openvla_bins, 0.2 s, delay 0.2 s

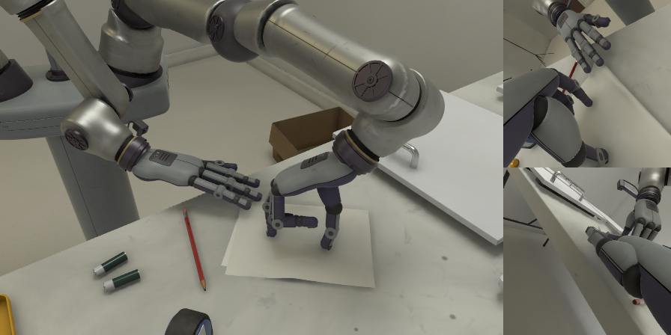R -84 76 775, 38 79 48, 88 -15 -45, 33, tips 61 115 82, 34 160 104, 5 169 112, -22 160 106. L 70 103 636, -5 93 38, 97 13 -20, 40, tips 17 -8 137, 26 -93 139, 6 -36 99, -11 -30 89. Camera 1222, -4 -80 -60

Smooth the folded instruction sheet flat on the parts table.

128 138 130 128 128 128 83 128 128 128 128 128 128 128 129 127 128 128 128 128 128 128 128 128 128 99 128 128 128 128 128 128 128 128 128 128 128 128
